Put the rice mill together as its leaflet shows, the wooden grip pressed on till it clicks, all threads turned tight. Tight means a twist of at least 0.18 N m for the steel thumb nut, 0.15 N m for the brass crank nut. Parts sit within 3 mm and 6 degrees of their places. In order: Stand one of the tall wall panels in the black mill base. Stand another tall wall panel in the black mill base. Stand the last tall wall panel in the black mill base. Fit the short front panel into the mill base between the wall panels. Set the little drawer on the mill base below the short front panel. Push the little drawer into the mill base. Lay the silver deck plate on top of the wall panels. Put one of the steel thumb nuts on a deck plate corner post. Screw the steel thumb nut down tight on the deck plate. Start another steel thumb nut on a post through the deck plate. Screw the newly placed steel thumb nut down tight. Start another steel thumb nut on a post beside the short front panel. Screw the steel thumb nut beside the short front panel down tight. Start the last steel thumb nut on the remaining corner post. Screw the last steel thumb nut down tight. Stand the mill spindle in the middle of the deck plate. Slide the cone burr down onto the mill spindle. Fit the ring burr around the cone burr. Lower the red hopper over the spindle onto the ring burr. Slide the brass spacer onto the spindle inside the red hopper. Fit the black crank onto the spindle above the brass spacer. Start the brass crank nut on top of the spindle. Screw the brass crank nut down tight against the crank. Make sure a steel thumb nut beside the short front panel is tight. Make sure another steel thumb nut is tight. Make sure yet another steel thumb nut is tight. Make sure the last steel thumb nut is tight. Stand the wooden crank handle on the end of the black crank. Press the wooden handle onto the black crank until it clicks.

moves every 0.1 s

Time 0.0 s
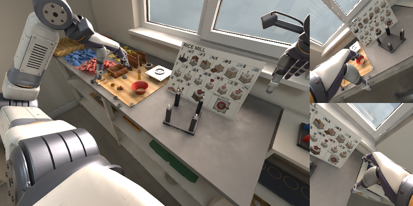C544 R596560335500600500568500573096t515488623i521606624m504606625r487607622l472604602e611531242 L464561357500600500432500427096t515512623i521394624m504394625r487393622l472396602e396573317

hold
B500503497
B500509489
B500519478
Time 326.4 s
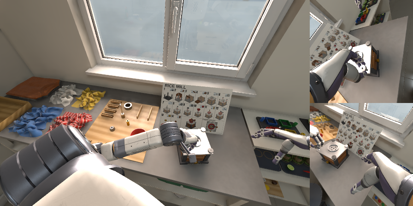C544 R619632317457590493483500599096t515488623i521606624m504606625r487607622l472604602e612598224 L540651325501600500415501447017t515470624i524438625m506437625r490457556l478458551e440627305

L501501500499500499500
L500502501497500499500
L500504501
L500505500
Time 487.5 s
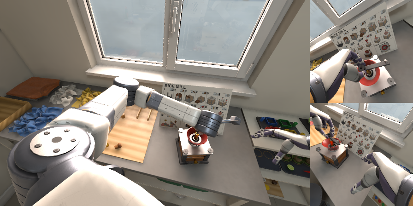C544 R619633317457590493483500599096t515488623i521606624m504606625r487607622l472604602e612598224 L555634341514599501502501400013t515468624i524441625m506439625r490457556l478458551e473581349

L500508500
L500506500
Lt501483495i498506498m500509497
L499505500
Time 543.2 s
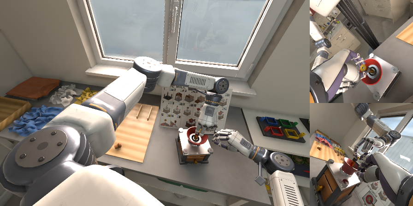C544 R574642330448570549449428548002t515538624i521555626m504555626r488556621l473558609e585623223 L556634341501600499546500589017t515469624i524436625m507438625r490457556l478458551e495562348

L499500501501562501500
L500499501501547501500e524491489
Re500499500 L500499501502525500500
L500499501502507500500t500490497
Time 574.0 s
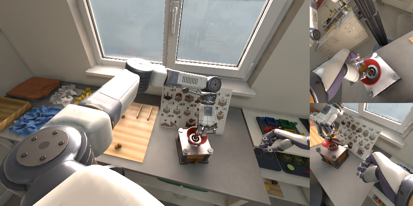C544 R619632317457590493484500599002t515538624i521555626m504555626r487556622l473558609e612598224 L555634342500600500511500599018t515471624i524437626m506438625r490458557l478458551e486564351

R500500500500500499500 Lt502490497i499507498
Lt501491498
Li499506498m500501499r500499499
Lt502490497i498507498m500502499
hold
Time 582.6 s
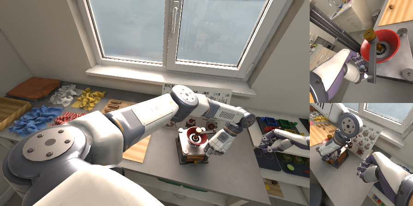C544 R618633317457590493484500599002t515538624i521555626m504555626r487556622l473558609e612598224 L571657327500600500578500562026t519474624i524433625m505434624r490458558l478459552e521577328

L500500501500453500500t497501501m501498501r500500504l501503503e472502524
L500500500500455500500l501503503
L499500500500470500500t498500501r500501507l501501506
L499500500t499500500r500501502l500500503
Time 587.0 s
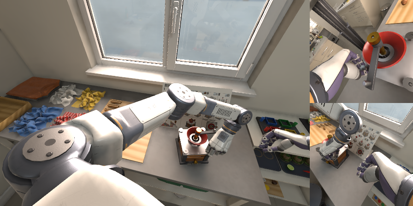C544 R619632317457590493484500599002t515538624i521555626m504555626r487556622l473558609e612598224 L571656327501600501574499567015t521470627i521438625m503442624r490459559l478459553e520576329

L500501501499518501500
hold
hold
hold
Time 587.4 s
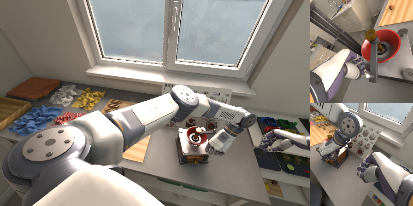C544 R619632317457590493484500599002t515538624i521555626m504555626r487556622l473558609e612598224 L571656327500600500581500558014t523469627i521438626m503443624r490459559l478459553e522576327

L499501502500508500500
L499501502500515500500
L499501502500514500500
hold
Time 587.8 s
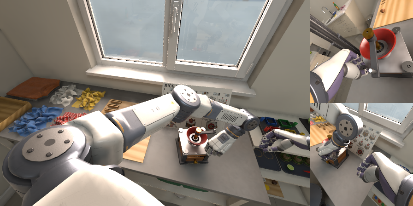C544 R618632317457590493484500599002t515538624i521555626m504555626r487556622l473558609e612598224 L571656327500600501588499547013t525469626i521438626m503444624r490459559l478459553e523576327

hold
Lt493487497i500512496m501507496
Lt497495499i500504499m500502499
Lt500501500i500499500m500499500
Lt500503500i499497500m500497500
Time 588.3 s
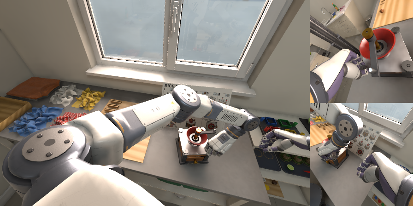C544 R619632317457590493484500599002t515538624i521555626m504555626r487556622l473558609e612598224 L571656327500600501589499546014t526469626i521437626m503443624r490459559l478459553e523576326

Lt499505500i499495500m500495500
Lt494516498i500485499m500484500r500500502l500500502
Lt492511498i502490499m502481500r500500503
Lt493506499i503495500m503489501r500500504l501502503
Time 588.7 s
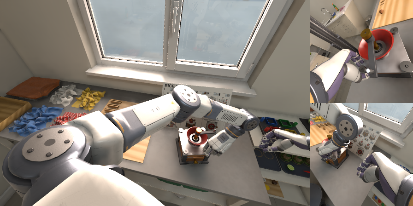C544 R619632317457590493484500599002t515538624i521555626m504555626r487556622l473558609e612598224 L571656327500600500589500546040t521481625i521425625m503427624r490459561l478459554e523576326

Lt495499499i502502500m503499501l501502503
Lr500500502l501501503
Li501501500m501503500r500500502
Lt499499500l500500502
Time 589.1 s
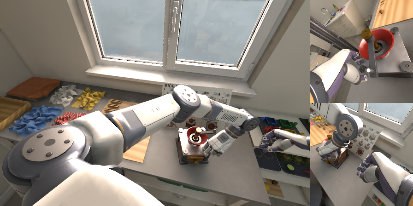C544 R619632317457590493484500599002t515538624i521555626m504555626r487556622l473558609e612598224 L571656327500600500589500546039t516480624i523426625m506426625r490459564l479461558e523576326

L500499500500499500500r500500502
L500496500500493500500r500501501
L500492500500486500500r500501501
L500490500500478500500e492494511
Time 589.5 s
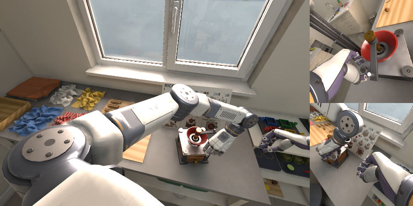C544 R618632317457590493484500599002t515538624i521555626m504555626r487556622l473558609e612598224 L571655327500600500583500556038t515480624i524426625m506427625r490460566l478461559e521576328

L500490500500473500500
L500491501500471500500
L500492500499473500500
L500495500499483500500
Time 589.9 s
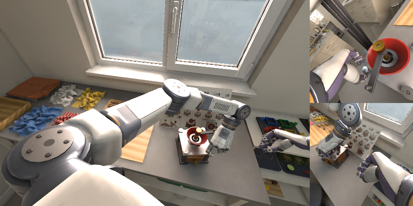C544 R619633317457590493484500599002t515538624i521555626m504555626r487556622l473558609e612598224 L571651327500600500558500582038t515480624i524426625m506427625r490460566l478461559e516574333

hold
L500500500500499500500
hold
hold
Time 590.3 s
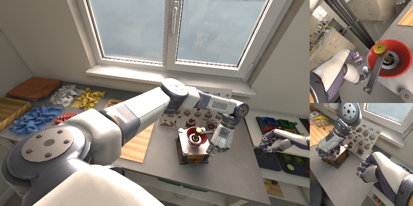C544 R618633317457590493484500599002t515538624i521555626m504555626r487556622l473558609e612598224 L571651327500600500555500584038t515480624i524426625m506427625r490460566l478461559e515574334

L501487499500498500500t500496500i500502500m500502500
L501472499500495500500t501485497i499507499m500507498r500500498l501500499e491482511
L502454500500491499500t500494499i499503500m500503500r500500499l501500500e487472517
L502448501500488500500t501484496i499509498m500508498r500500498l500499498e485471516
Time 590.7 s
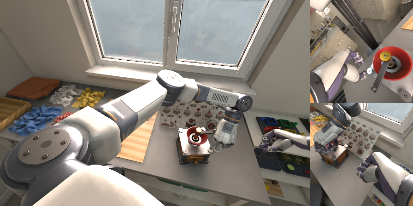C544 R618632317457590493484500599002t515538624i521555626m504555626r487556622l473558609e612598224 L571639327500600500548500588024t516470623i523431625m506431624r490460565l479461559e512568338

L502455505500484500500t499507501i501498500m500497501r500500501l500500501e482477515
L501471510500481500500i501497501e483486513
L500486516500479500500t499511502e482494511
L500491518499478500500e483496510
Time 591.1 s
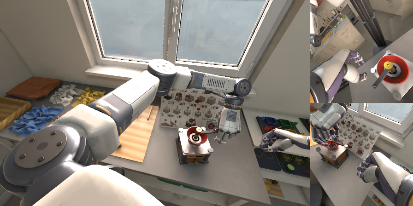C544 R619632317457590493484500599002t515538624i521555626m504555626r487556622l473558609e612598224 L572628330500600501529499596031t515476624i524429626m506429625r490460566l479461559e506561343

L499495519499478500500
L499497517500479500500
L499496517500479500500
L499496517500479500500
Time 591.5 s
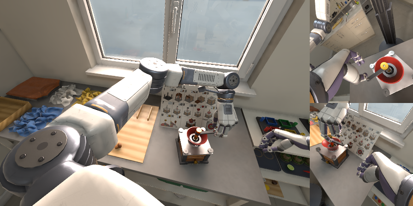C544 R619633317457590493484500599002t515538624i521555626m504555626r487556622l473558609e612598224 L572627337500600500500500600033t515477624i524429626m506429625r490460566l479461560e499561346

L499496518500478500500
L500497518500479500500e483495507
L499499518500479500500
L499501518500479500500
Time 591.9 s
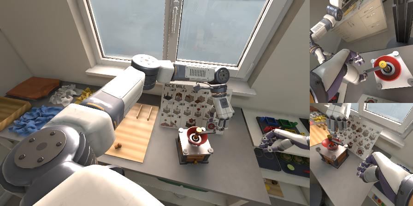C544 R619632317457590493484500599002t515538624i521555626m504555626r487556622l473558609e612598224 L571625344500600500469500595033t515477624i524429626m506429625r490460566l479461560e492560349

L499502517501479500500
L500503517501479499500
L500503518500479499500
L500503518500478499500
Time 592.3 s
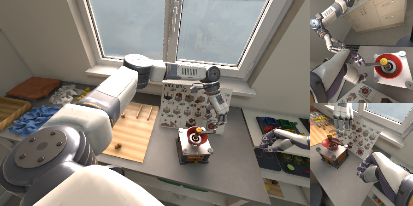C544 R619632317457590493484500599002t515538624i521555626m504555626r487556622l473558609e612598224 L571626350500600500447500584033t515477624i524429626m506429625r490460566l479461560e486560351

L499503518500478500500e484496504
L499504517500479500500e487496504
L499508516500480500500e489499503
L499515513500480500500e488503502
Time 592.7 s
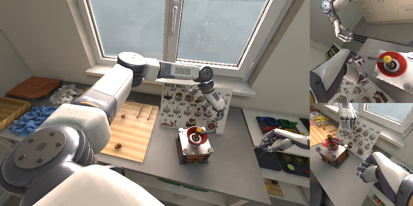C544 R618632317457590493484500599002t515538624i521555626m504555626r487556622l473558609e612598224 L571628357500600500425500566033t515477624i524429626m506429625r490460566l479461560e480559353

L498525508500483500500e491507501
L498533502500487500500e496512500
L498537499500490500500e498515499
L499537497501492500500
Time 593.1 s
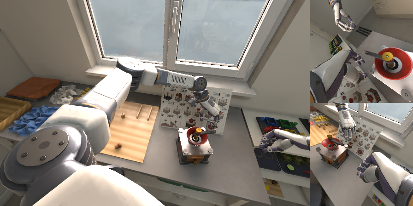C544 R619633317457590493484500599002t515538624i521555626m504555626r487556622l473558609e612598224 L570639359500600500414500550033t515477624i524429626m506429625r490460566l479461560e478564353

L499534497501493500500
L499528498500494499500
L499518499500496499500
hold
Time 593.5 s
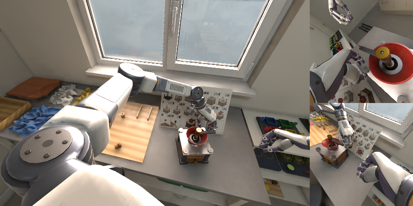C544 R618632317457590493484500599002t515538624i521555626m504555626r487556622l473558609e612598224 L570651358500600500410500543033t515477624i524429626m506429625r490460566l479461560e478569352

hold
hold
hold
L500505500500496500500
L500511500500492500500
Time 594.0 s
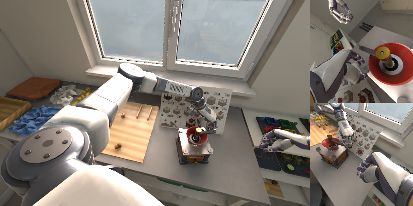C544 R619632317457590493484500599002t515538624i521555626m504555626r487556622l473558609e612598224 L570652358500600500408500540033t515477624i524429626m506429625r490460566l479461560e478569352

L499515500500489500500
L499513500500490500500
L500508500
hold
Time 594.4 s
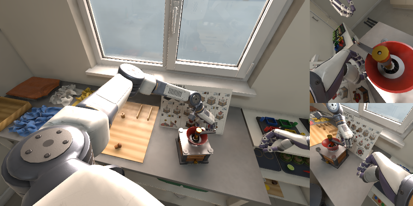C544 R619632317457590493484500599002t515538624i521555626m504555626r487556622l473558609e612598224 L570656358500600500405500530033t515477624i524429626m506429625r490460566l479461560e477570352

hold
L500500500
hold
Lt500495500i500506499m500504500
hold
Li500505500m500505500
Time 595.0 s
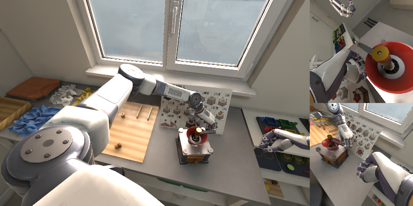C544 R619632317457590493484500599002t515538624i521555626m504555626r487556622l473558609e612598224 L570656358500600500405500531026t515474624i524433625m506432625r490460566l479461560e477570352

Lt500496500i500504500m500505500
Li500504500m500504500
Lt500502500i500505500m500505500
Lt500501500i499500500m499500500
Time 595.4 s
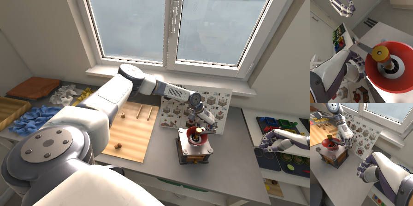C544 R619632317457590493484500599002t515538624i521555626m504555626r487556622l473558609e612598224 L570656358500600500405500531021t515472624i524437625m506436625r490460566l479461560e477570352

Lt502482495i498507498m499507497r500500499l500500499
Lt504464486i497515494m499515493r500500497l501500497
Lt506455476i497522490m499521489
Lt505458477i497522490r500500497l501499497
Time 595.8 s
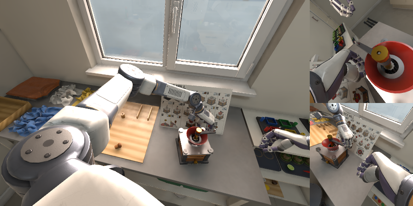C544 R619632317457590493484500599002t515538624i521555626m504555626r487556622l473558609e612598224 L570656358500600500405500531015t516468624i524439625m503438625r490460564l479461557e477570352

Lt504458477i496523489m502522488r500500497l501500497
Li495525489m505516492l500500498
Lt502460478r500500497l500500498
L501499499500500500500
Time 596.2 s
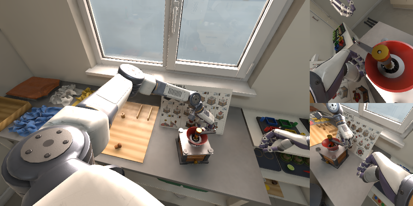C544 R619632317457590493484500599002t515538624i521555626m504555626r487556622l473558609e612598223 L570656358500600500405500530012t519467623i525438625m501442623r490460560l479461554e477570352

L501500499500502500500t500459477m504516491r500499497l500499498
L501500499500514500500e507507497
L500500498500526501500
L499500495500524501500t496459477i494527487m498516491r500499498l500499499
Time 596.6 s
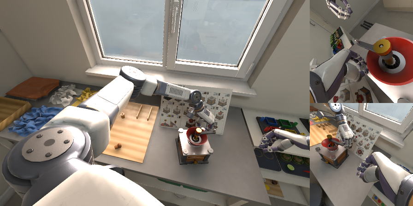C544 R618633317457590493484500599002t515538624i521555626m504555626r487556622l473558609e611598223 L570656359500600500410500543014t523468624i526437626m508441624r490459558l479460552e479573350

L498500494500513500500
hold
R498499499500500500500 Lt492458477m498514493r499499499l500499499
hold
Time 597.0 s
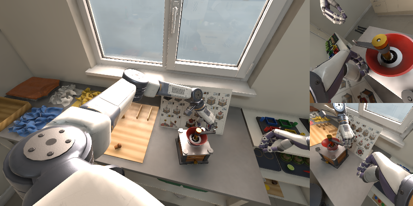C544 R618633317457590493484500599002t515538624i521555626m504555626r487556622l473558609e611598223 L570656359501600500415500552013t523468623i525437625m507442624r490458556l478459551e481574349

Lt496478491i497514495m499507496r500499500
Lt501500500i501500500m501500500r501501500l500501501
Lt501502500i500498500m501498500
Lt500504500i500496500m501496500
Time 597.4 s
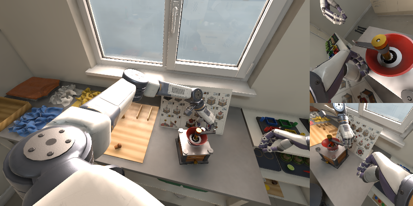C544 R618633317457590493484500599002t515538624i521555626m504555626r487556622l473558609e611598223 L570656359501600501415500552017t524470624i526435626m506441624r491459556l478459552e481574350

L498500495499502501500t497510500i500491499m502488500r500501502l500500501
Lt493511501i499490500m502485501r500501504l501501504
L498500498500501500500t493507501i499496500m501488501r499501507l501501503
Lt495502500m499496501l501502503
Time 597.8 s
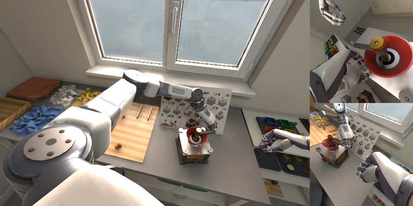C544 R618633317457590493484500599002t515538624i521555626m504555626r487556622l473558609e612598224 L570656358500600500416500554037t520479624i525426625m507428625r491460559l478460554e481575350

L500501501t497499500m499501501l501502503
Li499501500m499502500r500500502
Lr500500502l500500502
Lr500500502
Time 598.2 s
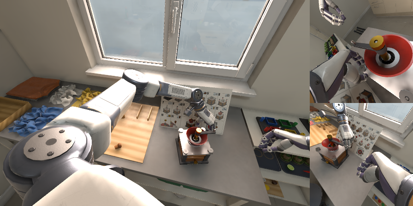C544 R618633317457590493484500599002t515538624i521555626m504555626r487556622l473558609e612598224 L570656358500600500416500554037t516479624i524427625m506427625r490460564l479462557e481575350

L500497500500498500500l500500501
L501493500500496500500l500500501
R500500500 L501489501500493500500
L501486500500491500500l500499501
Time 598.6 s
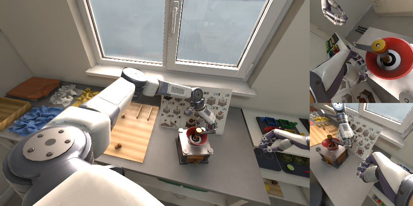C544 R618633317457590493484500599002t515538624i521555626m504555626r487556622l473558609e612598224 L570654358500600500413500550036t515479624i523427625m506428625r490460566l478462559e480573351

L500488500500492500500
L500493499500495500500
hold
hold
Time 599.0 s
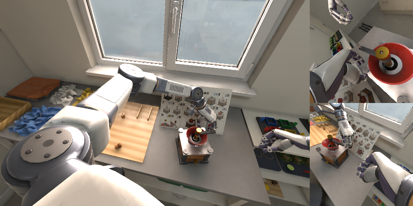C544 R618633317457590493484500599002t515538624i521555626m504555626r487556622l473558609e612598224 L570651358500600500410500543036t515479624i523427625m506428625r490460566l478461560e478570352

hold
L496492504500496500500t500496500i500502500m500501500
L492484508500491500500t500489498i500505499m500505499r500499498l501500498e488482505
L487481509500485500500t500495499i500503499m500502499r500499500l501500500
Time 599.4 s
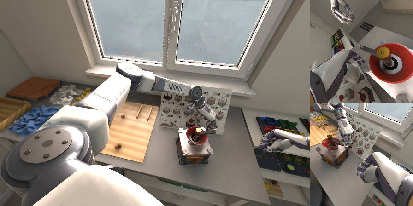C544 R618633317457590493484500599002t515538624i521555626m504555626r487556622l473558609e611598224 L568649359500600500408500538030t515475624i523430625m506429625r490460565l478461559e475567352

L485486507500482500500t500502500i500499500m500500501r500500501
L483492504500480500500i500498501m500498501
L484496503500479500500
L484498502500479501500
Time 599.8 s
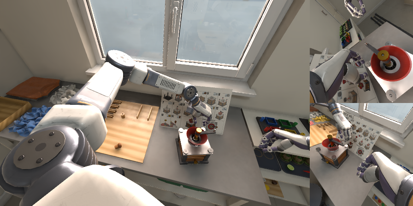C544 R618633317457590493484500599002t515538624i521555626m504555626r487556622l473558609e612598224 L563645362500600500401500514032t515476624i523429626m506429625r490460566l479461560e468558354

L484498502500480501500e492472500
Re501499500 L483498502500480500500e493476500
L483499501500480500500e490486500
L484498499499479500500e482497500
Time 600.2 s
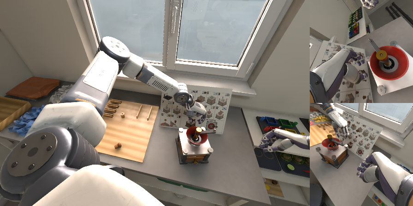C544 R618632317457590493484500599002t515538624i521555626m504555626r487556622l473558609e612597224 L557644362500600500400500491032t515477624i523429626m506429625r490460566l479461560e465548354

Re500502500 L484501499499479500500e475515500
L484501499500479500500
L484500500501479500500
L484501498501479500500
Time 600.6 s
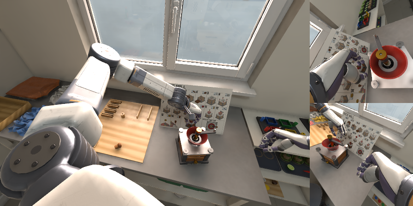C544 R618632317457590493484500599002t515538624i521555626m504555626r487556622l473558609e612598223 L550644361500600500408500461033t515477624i523429626m506429625r490460566l479461560e456554354

L484502498500479500500
L485502497500479500500
L484503497500479500500
L484507495500480500500
